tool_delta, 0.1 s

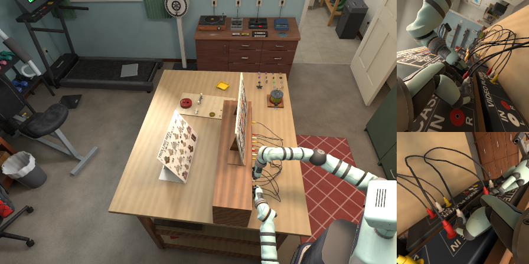R 247 1251 737, -31 82 48, -12 47 -87, 1, tips 18 30 89, 16 49 92, 5 38 53. L 233 1250 611, -29 82 49, -15 47 -87, 4, tips 19 -27 90, 15 -51 92, 6 -38 53. Base. Camera 1413, -5 76 65, 100 6 0

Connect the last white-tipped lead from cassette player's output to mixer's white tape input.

R496500502500500501499t500519488i504480486m500500500 L515499496500500500504t500502500i500497499m500500500
